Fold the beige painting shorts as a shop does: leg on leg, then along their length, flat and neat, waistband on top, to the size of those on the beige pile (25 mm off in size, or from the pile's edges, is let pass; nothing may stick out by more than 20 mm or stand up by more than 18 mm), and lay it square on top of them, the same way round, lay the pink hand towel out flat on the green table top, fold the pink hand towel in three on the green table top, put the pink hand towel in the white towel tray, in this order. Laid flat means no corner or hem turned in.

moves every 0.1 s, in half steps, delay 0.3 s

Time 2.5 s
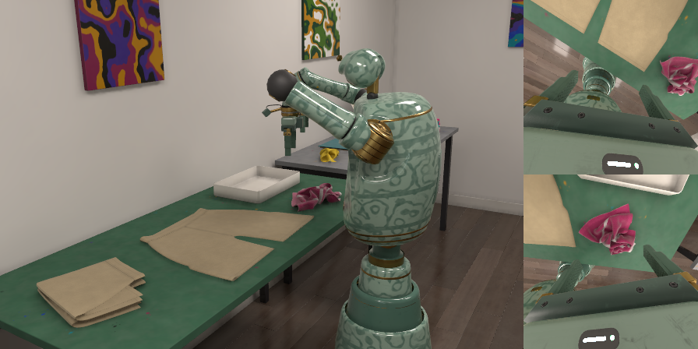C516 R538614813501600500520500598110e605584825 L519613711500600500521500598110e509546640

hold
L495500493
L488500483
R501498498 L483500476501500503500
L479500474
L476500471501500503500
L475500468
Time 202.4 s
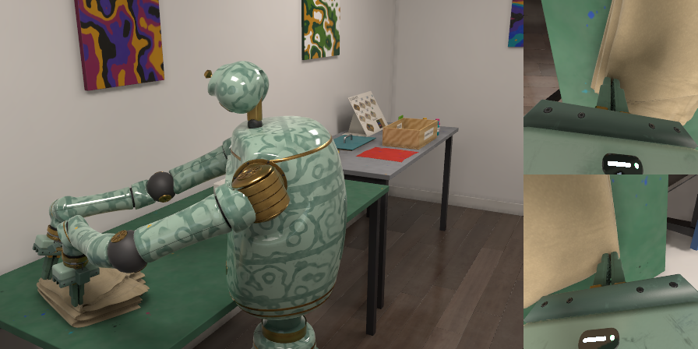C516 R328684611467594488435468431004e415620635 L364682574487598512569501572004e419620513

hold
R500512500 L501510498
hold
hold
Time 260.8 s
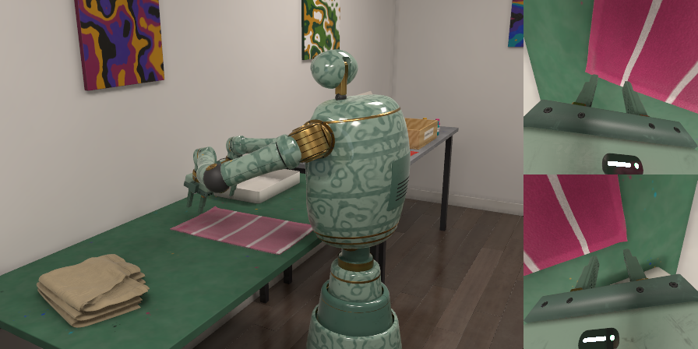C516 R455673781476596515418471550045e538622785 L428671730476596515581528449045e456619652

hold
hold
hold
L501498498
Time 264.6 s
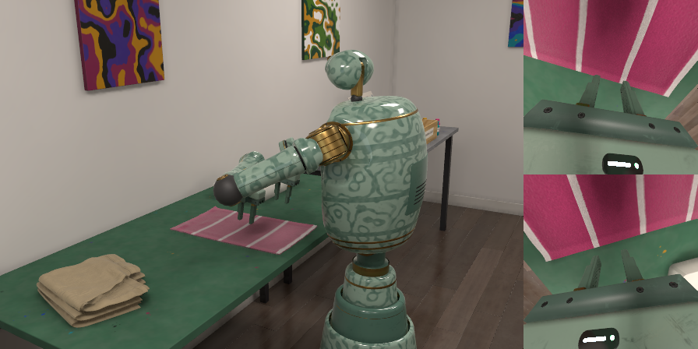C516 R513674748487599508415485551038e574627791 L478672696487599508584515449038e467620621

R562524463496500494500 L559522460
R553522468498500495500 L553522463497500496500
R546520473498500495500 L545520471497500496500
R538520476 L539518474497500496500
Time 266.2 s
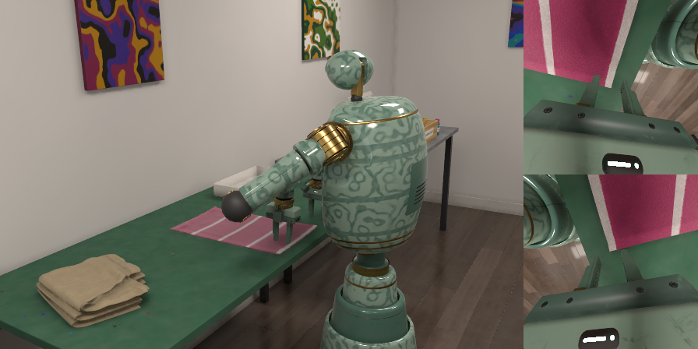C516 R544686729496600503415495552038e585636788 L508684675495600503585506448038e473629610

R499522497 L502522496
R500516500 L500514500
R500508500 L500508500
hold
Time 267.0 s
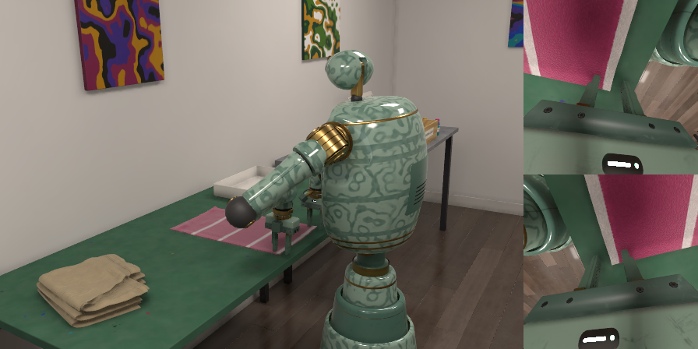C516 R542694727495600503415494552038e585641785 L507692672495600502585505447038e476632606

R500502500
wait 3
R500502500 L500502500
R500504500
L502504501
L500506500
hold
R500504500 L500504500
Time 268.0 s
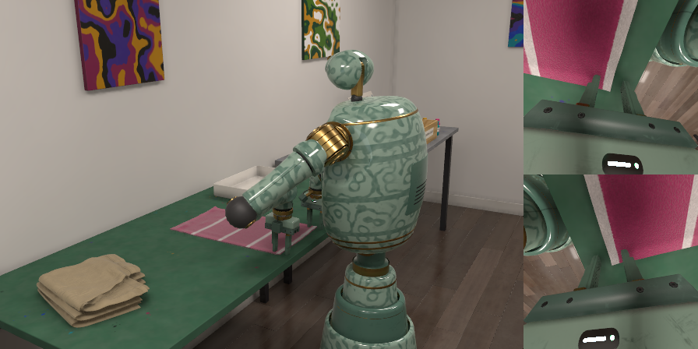C516 R542694727495600503415494552038e586641785 L507693672495600502585505447038e476632606

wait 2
R499504502500500500495 L500504500500500500494
R496504503 L497504501
R496504503498500499494 L497504501499500497494
R494504504 L495504502
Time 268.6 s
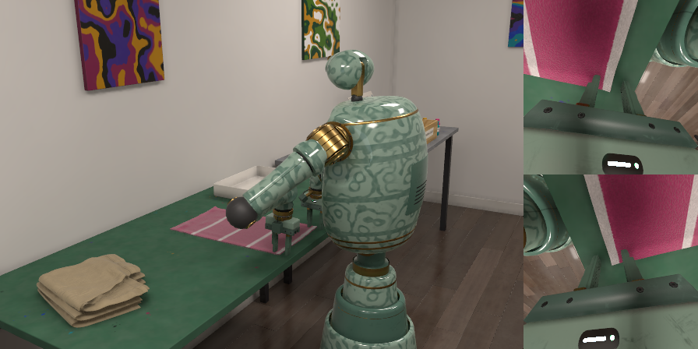C516 R542694727495600503415494552037e586641785 L507693672495600503585506447038e476632606

R496504505500500500494 L494504504498500499494
R494504504 L491504505
R494504504501500498493 L492506503500500500493
R494506504 L492504503
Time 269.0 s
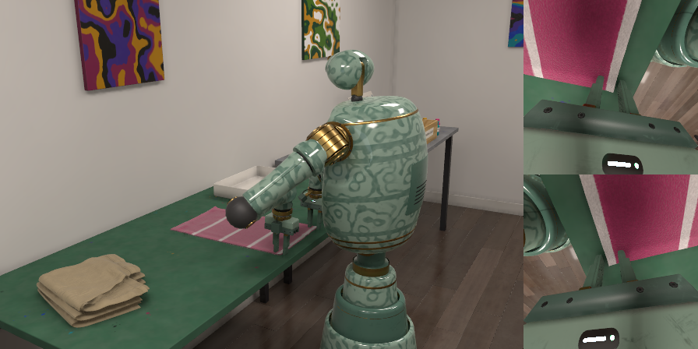C516 R541694728495600503415494552026e586641785 L506693673496600503585505447026e476632606

R494506504498500499493 L492504503500500500493
R493504505498500499493 L491506505500500500493
R492506507 L490506506
R493506505 L491504505498498499495
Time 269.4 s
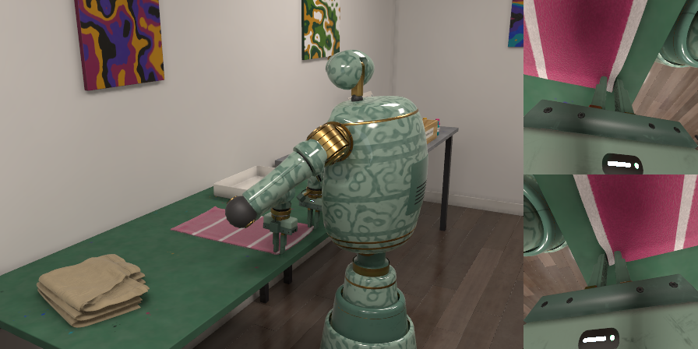C516 R540694728495600504415494552015e585640785 L505693673495600503585505447015e476632606

hold
hold
hold
R497500501 L496504500
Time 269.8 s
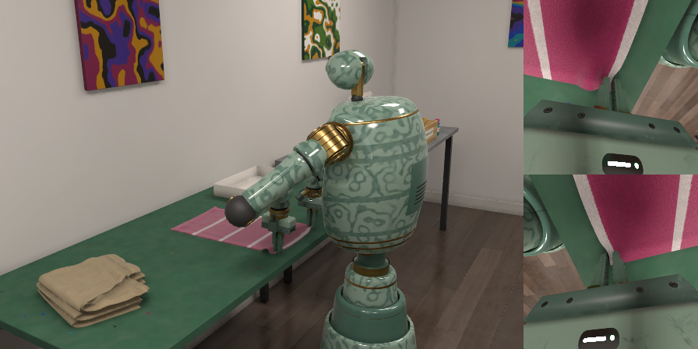C516 R539694729495600503415494552009e585640785 L504692674496600503585505447005e475631607

R497494501499500497512 L494498499498500499514
R495488502500500496500 L491494500
R493484501498502495513 L490490502496498498524
R489484504 L488486506497498496500
R487486509497500496507 L487486509497500496507
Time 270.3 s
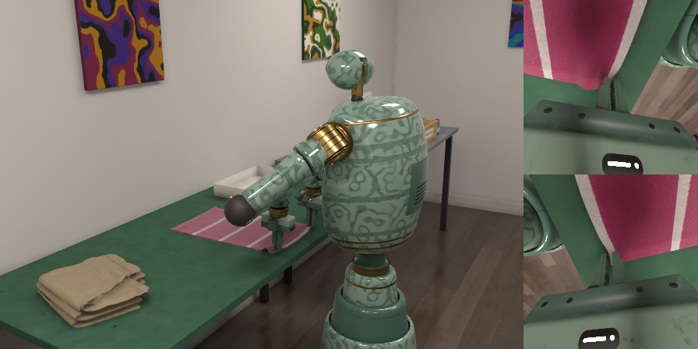C516 R538694729496600503415495552020e584639786 L503692675496600502585504447009e475631607

R487490509 L484490510
R487494509 L487496509499500497500
hold
hold
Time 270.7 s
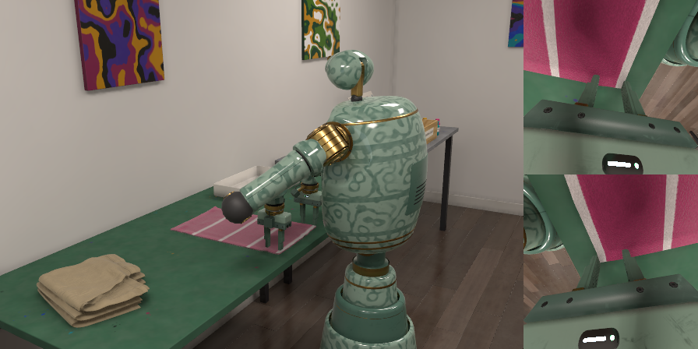C516 R536690731499600501415499553040e581637787 L500689676499600500585501448040e473629608

hold
R501508498498500499500 L502506501
R501518498 L502512501
R501520498 L504514500
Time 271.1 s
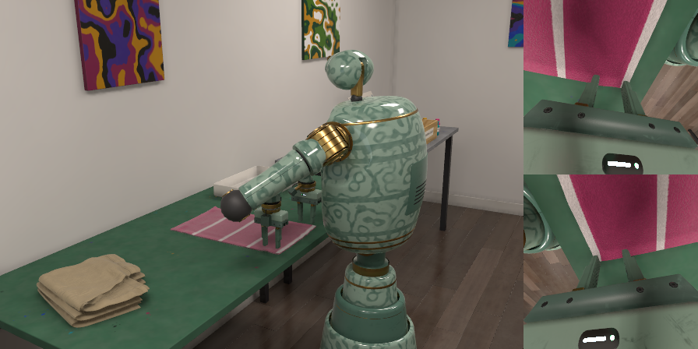C516 R534690732500600501415499553040e580636787 L499689677500600500585500448040e473628609

R501516498 L504512500
R502510496 L503508499
hold
hold
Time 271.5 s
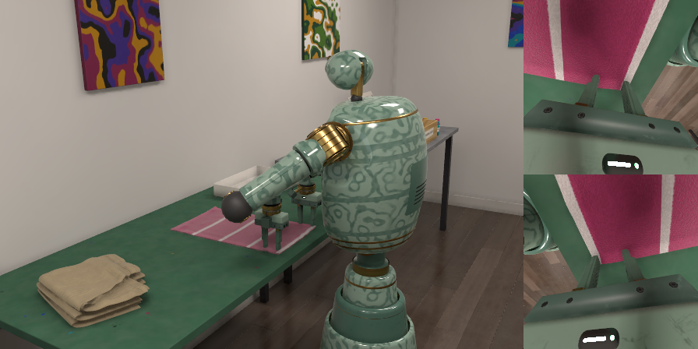C516 R534693732500600500415500553040e581638786 L499691677500600500585500448040e473629609

hold
L500500500
R500502500 L500502500
R500504500 L500504500
L500504500
R500504500 L500506500
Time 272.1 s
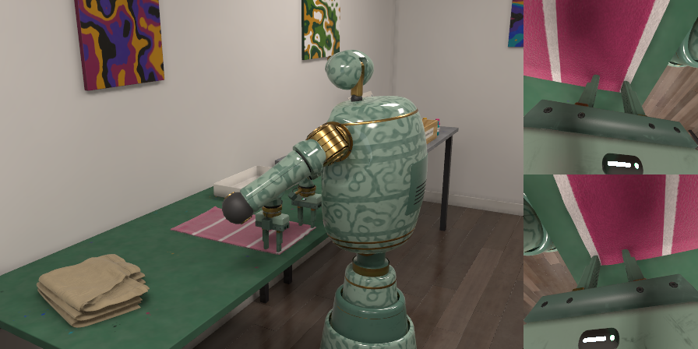C516 R534694731500600500415500553040e582638786 L499692677500600500585500448040e474630609

hold
hold
hold
R500504500498498499494 L500504500500500500494
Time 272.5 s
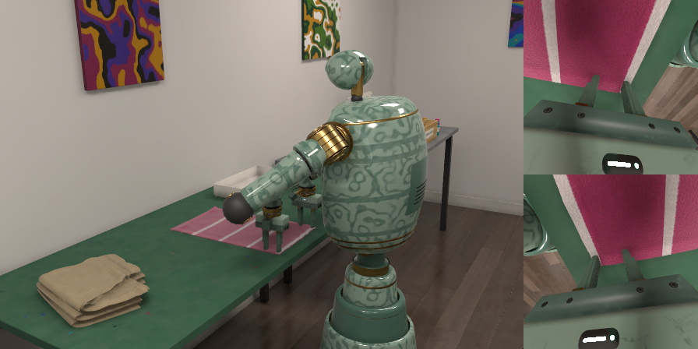C516 R534694731500600500415500553040e582638786 L499693677500600500585500448040e474630609

R497504501 L497504501
R496504505500500500495 L495504502500500500495
R496504505 L494504504
R496504505500500500495 L494504504500500500495
R493504505 L494504504
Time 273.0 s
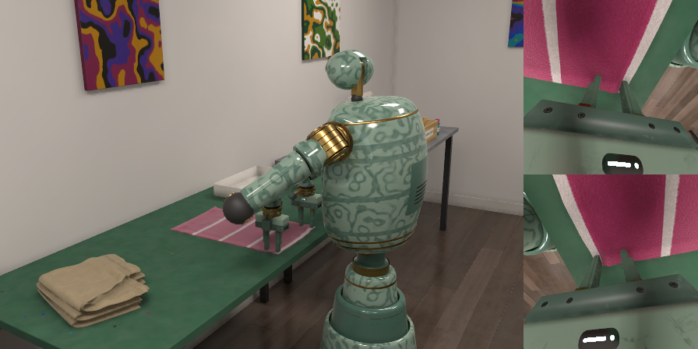C516 R534694731500600499415501552029e582638786 L499693677500600500585500448029e474630609

R494504504501500498494 L492504503500500500495
R494504504 L492506503
R494506504500500500495 L495506502499500502494
R494506504 L494504504
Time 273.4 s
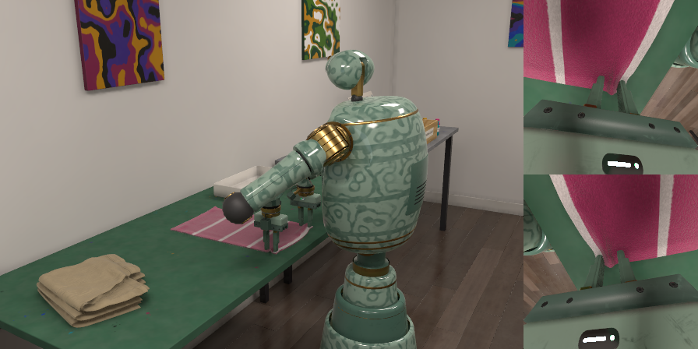C516 R533694732500600499415501552018e581638786 L498693678500600500585500448019e474630610

R496504505500502500493 L492504503500500500493
R493504505500502500493 L489504504500500500493
R493504505 L492506503
hold
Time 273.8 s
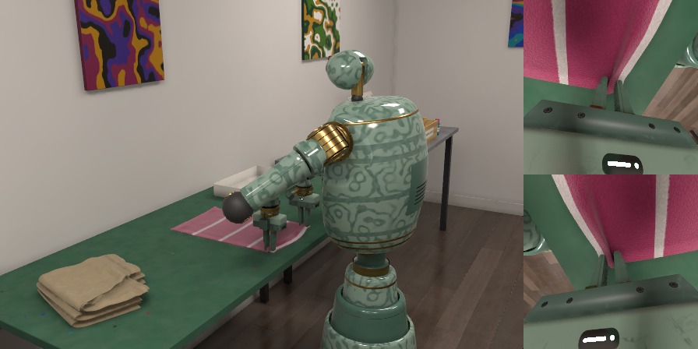C516 R532694733501600499415501552005e581638786 L497693679499600500585501447005e474630610

L497504501
R499506502502500501490
hold
hold
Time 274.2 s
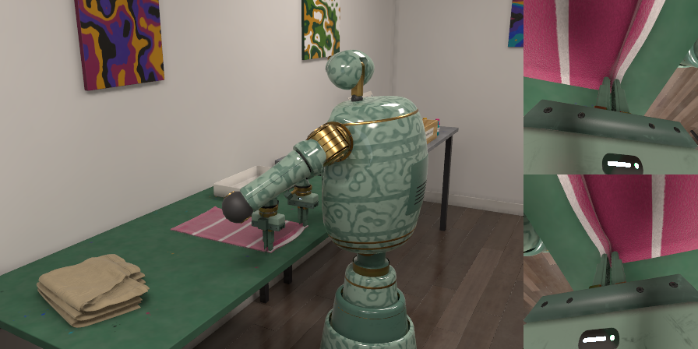C516 R531694733501600499415501553006e580638786 L496693679500600500585500447005e473630610

R500498500 L500498500
R501490498 L501490498
R503484499 L503484499
R505478498500498500500 L504478497
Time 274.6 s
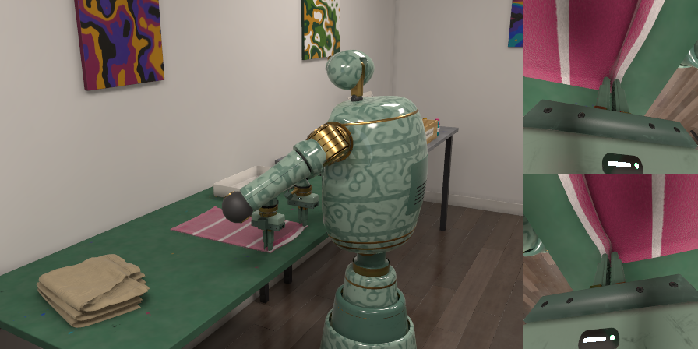C516 R531694733500600500415500553004e580638786 L496692679499600500585500447005e473630610

R505476498 L504474497
R506472496499500497500 L505472498499498497500
R507468495497500496500 L509468495
R510466494497500496500 L510464494497500496500
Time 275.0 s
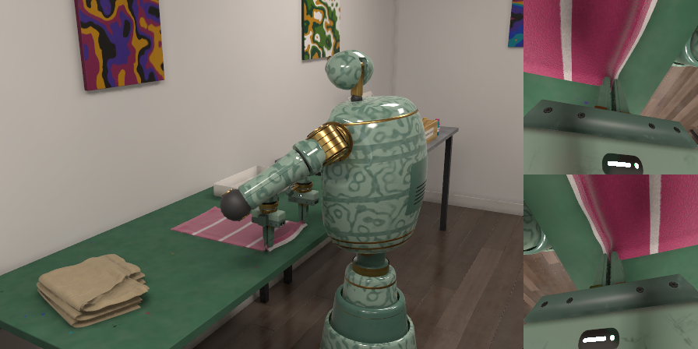C516 R531690733500600500415500552004e579636787 L496688679499600500585501447005e472628610

R515462492498500495500 L515462492496500494500
R518460491498500495500 L516460490
R519458489496500494500 L518458491497500496500
R519456489496500494500 L519456489496500494500
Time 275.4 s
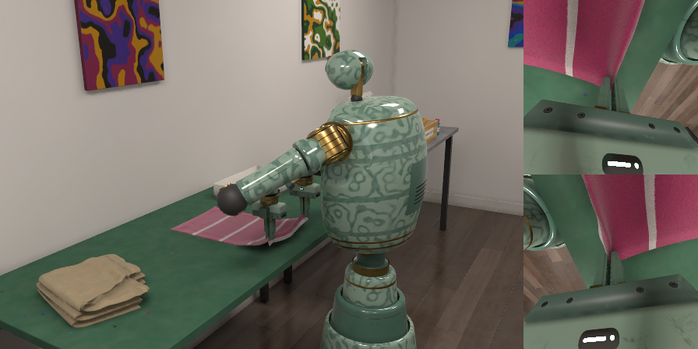C516 R533683732502600499415502552004e577632789 L498681678502600499585498448005e470624611

R519456489496500494500 L518456491496500494500
R519458489496500494500 L515458492496500494500
R516462490495500491500e487478505 L515460492495500493500
R513464491495498491500 L513464491495500493500
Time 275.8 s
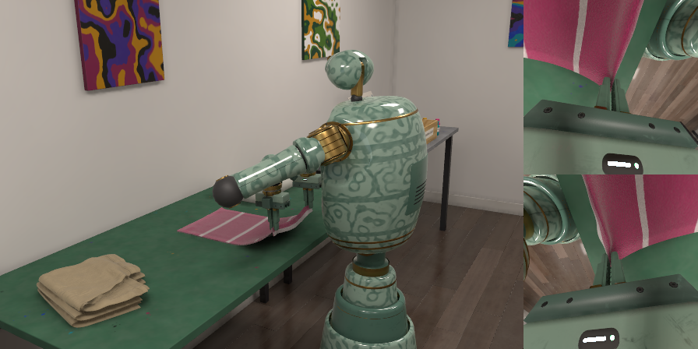C516 R537673730505600497415506552004e574626791 L502671675506600497585494448005e467618612

R512468493496498494500 L512468493496500494500
R512472493496500494500 L512470494496500494500
R510474494496500494500 L510474494496500494500
R507478495497500496500 L509478495
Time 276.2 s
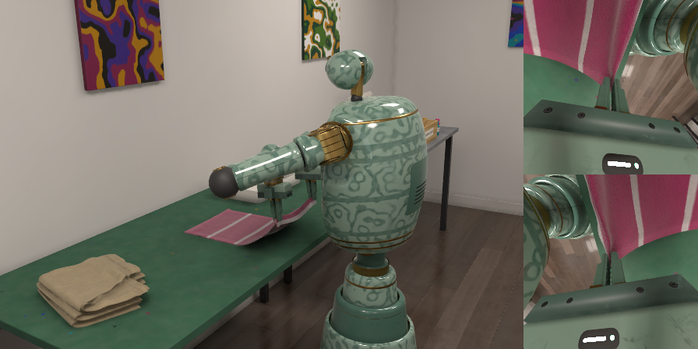C516 R540665728510599494415512551004e570620793 L505663673510599494585488448005e465612613

R506482496497500496500 L506482496497500496500
R506484496498500495500 L506484496497500496500
R505490498
hold
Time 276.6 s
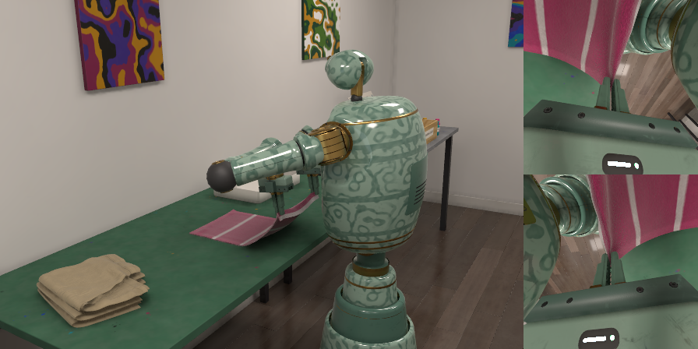C516 R542660727514599492416516551004e568615794 L507658672513599492584484448005e463607614

hold
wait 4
R501490498497500496500 L503490499498500495500
R504480497495500493500 L503480499495500491500
R504472497492500489500 L503470499494500488500e497484505
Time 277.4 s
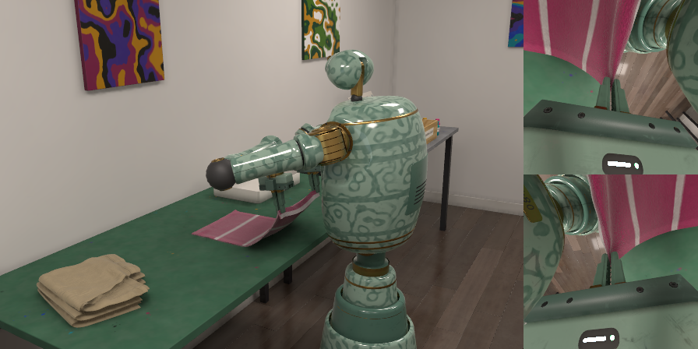C516 R543658726515598491416518551004e568613794 L507656672515598491584483449005e463606614

R505466498491500487500 L505464498491500487500e495482506
R506462496490500484500 L506460496490498484500
R506462496490502484500 L505462498492498485500
R504468495493500488500 L505468498493500488500
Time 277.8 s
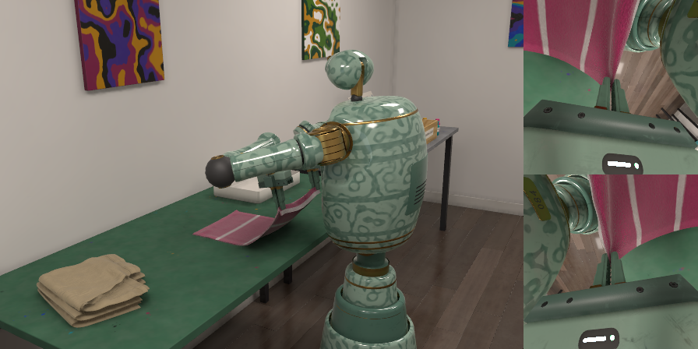C516 R543654726520597488417523550004e567610795 L508652672520597488583477449005e463603614

R504476497495500491500 L503476499494500490500
R503488499 L503488499
R503496499499500497500
hold
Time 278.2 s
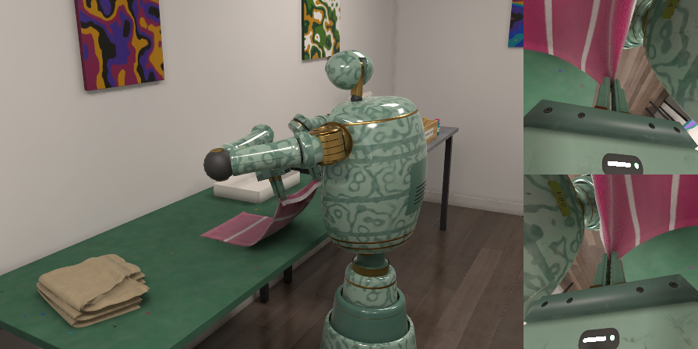C516 R544646725530594481420535549004e566605796 L509644671530594482580465452005e462598615

R500500500
hold
hold
hold
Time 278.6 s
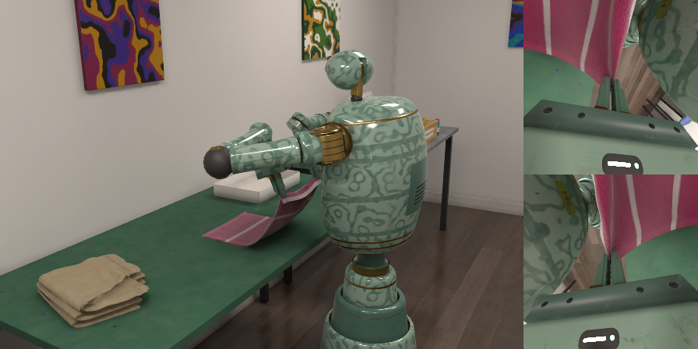C516 R544645725532593480421537548004e565603796 L509643671532593480579462452005e461597616

hold
R501506498 L501506498
R501512498e504520497 L501512498
R500516500e505522498 L499516497
R500516500 L499516497
R503516499498500499500 L501516498500502500500
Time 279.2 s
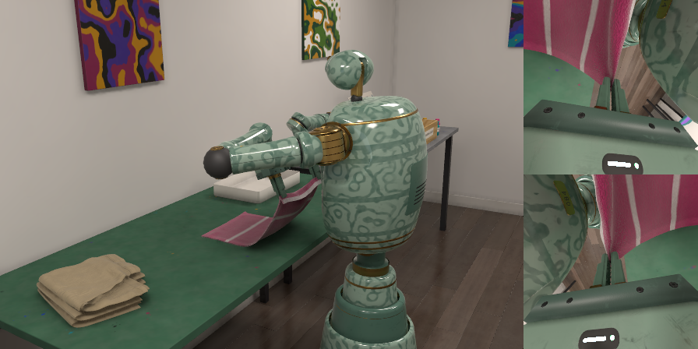C516 R544645725532593480421537548004e565604796 L509643671532593480579462452005e462598616

R501518498 L501518498
R500520500 L501520498
R500522500501500498500 L501522498498500499500
R500524500 L499524497
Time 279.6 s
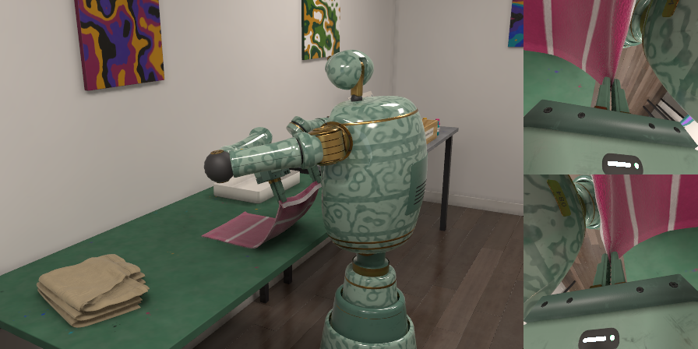C516 R544649725532593480421538548004e566608795 L509647671532593480579462452005e462600615

R500526500 L498526499
R500528500498500499500 L500528500
R498530499 L500530500501500498500
R497532501499500497500 L497534501499500497500
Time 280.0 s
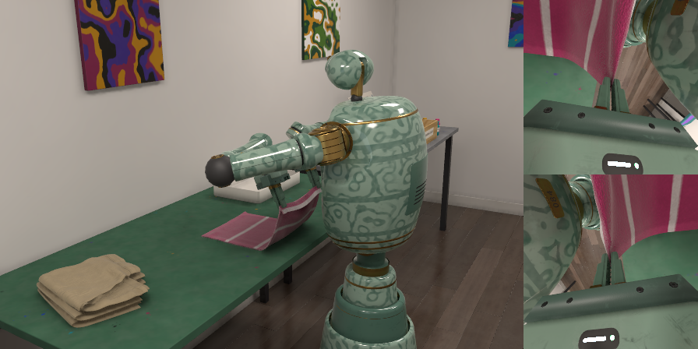C516 R544654725533592480421538548004e567612795 L509652671533592479579461452005e463604615

R495534502498500495500 L496536500497500496500
R492538503496500494500e509532491 L494536504497500496500e508532502
R490536506495500496500e510532489 L490536506497502496500
R487532509495500496500 L488534507496500494500
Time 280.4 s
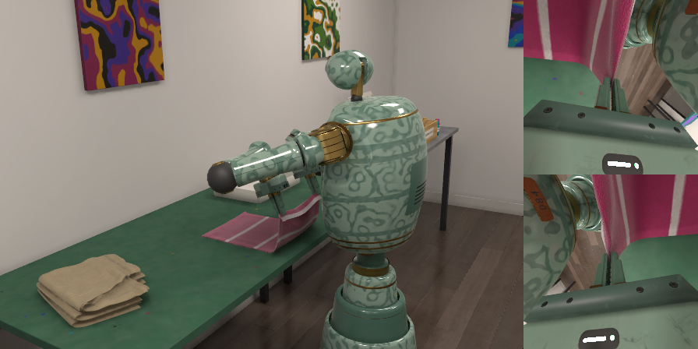C516 R544661725534592479422540548004e569617794 L508659671534592479578460452005e464609614

R484528510496500494500 L484528510495500491500
R479522512495500491500 L478522514495500491500
R472516517494502490500 L472516517494500490500
R468514520494502490500 L469514518494500490500
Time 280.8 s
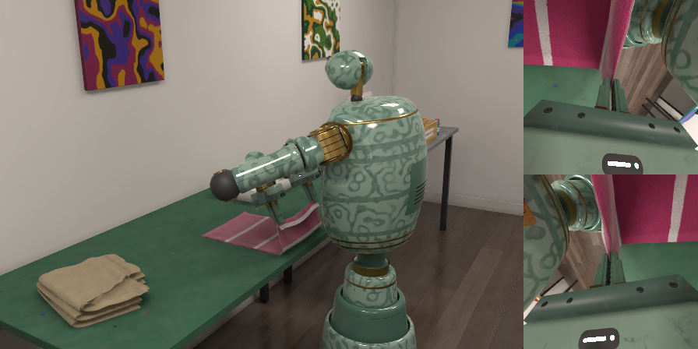C516 R541669727538590476423544547004e570623792 L506667672537590477576456453005e466615615

R465514521494500488500 L466514519494500490500
R469516518494500488500 L467516518494500490500
R473518516494500490500 L472518517495500491500
R475520515493500492500 L475520515495500491500
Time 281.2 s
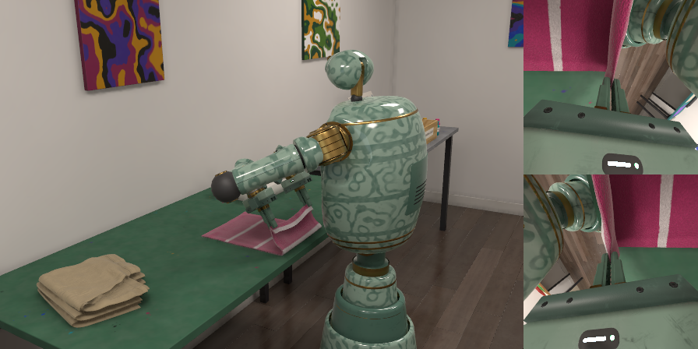C516 R535674730544585472427552545004e568624789 L500672676544585472573448455005e466617619

R478520514495500493500 L478520514495500493500
R481520513497500492500 L481520513496500494500
R481520511497500492500 L481522511496500494500
R482520509496500494500 L485520508496500494500
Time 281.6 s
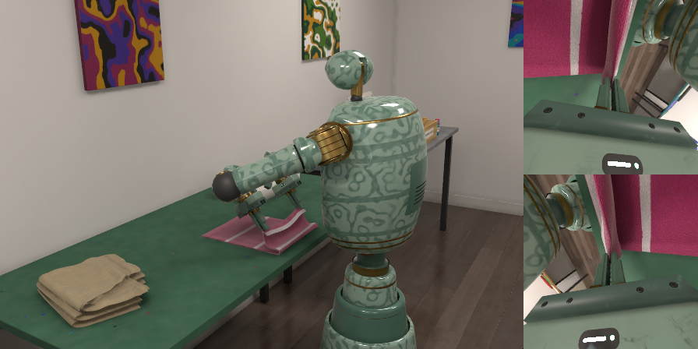C516 R529678734551580468432560542004e563625786 L493676680551580469568440458005e466618626

R487520509496500494500 L486518506496500494500
R490518506495500496500 L488518506495500496500
R491516505497500496500 L490518506497500496500
R491514505497500496500 L491516505499500497500
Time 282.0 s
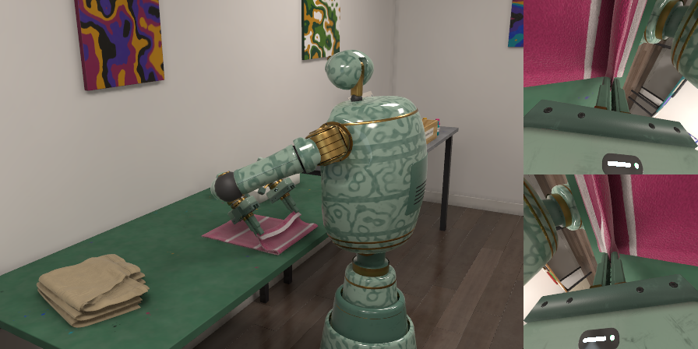C516 R524683737555576466436565540004e559626782 L489681683555576466564435460005e467620631

R493514505497500496500 L494514504499500497500
R494514504499500497500 L494514504499500497500
R496514503499500497500 L496514505499500497500
R496514503499500497500 L496512503496500498500
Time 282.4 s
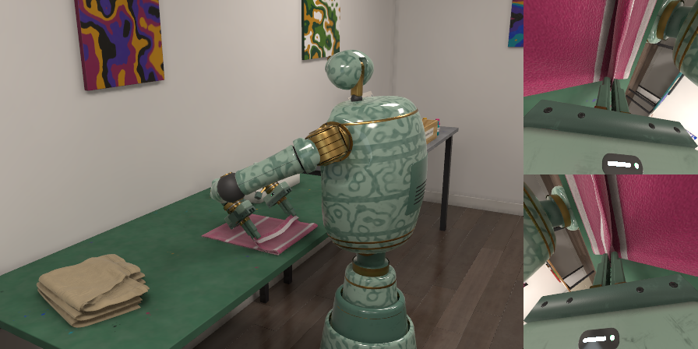C516 R522687738558573464438568538004e557628779 L487685684558573464562432461005e469623636

R496512500499500497500 L497512501498500499500
R497506501
L500500500500500500500
hold
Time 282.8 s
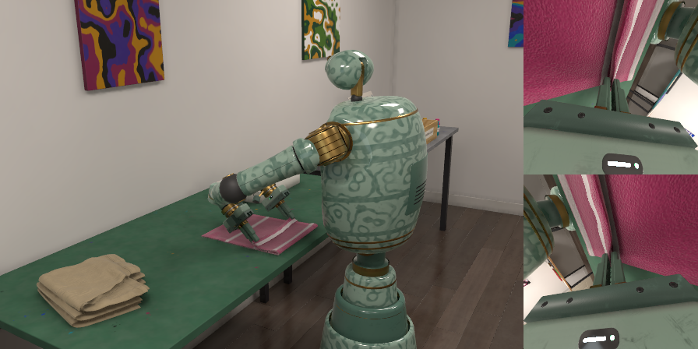C516 R521690739560571463439570537004e555629776 L485688685560571463561430463005e470624639

L500500500
R501498498500500500510 L500500500500500500506
R504496497498500499507 L503496499
R505494498498500499508 L504492497500500500515
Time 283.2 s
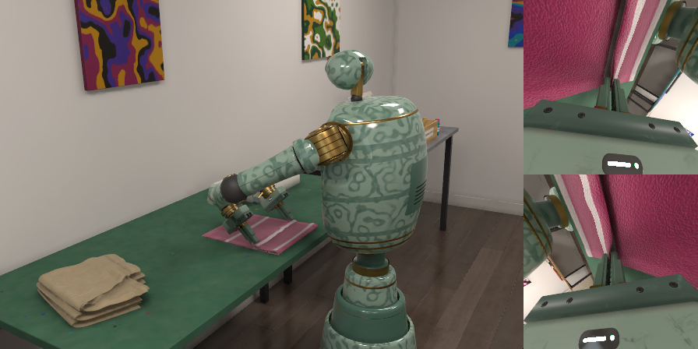C516 R520691740560571463440570537004e554629775 L485689685560571463560429463005e471625640

R505492498 L504492497
R504492497 L503492499
R503494499501498498500
L503498499
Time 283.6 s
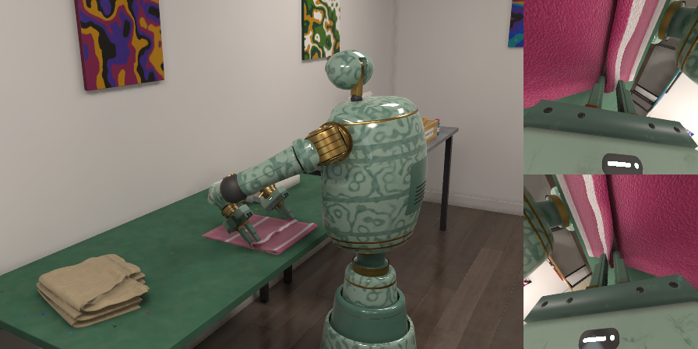C516 R521690739560571463440571537022e555629776 L485688685560571463560429463022e470624639

R501500498500500500500
hold
hold
R494498504501500503500e501506498 L494498504502498501500
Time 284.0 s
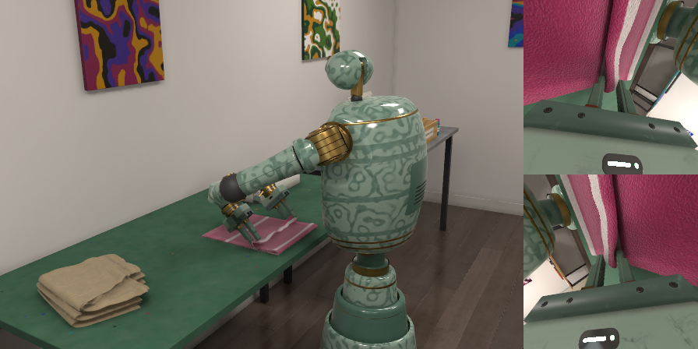C516 R521689739561570463440571537022e554629776 L486687685560571463560429463022e470624639

R488496507504500506500e501504498 L487498509503498504500
R482496509505500509500 L481496511505500507500
R479496512506500510503 L481496513506500510503
R475498515507502512500 L476498513506500512500
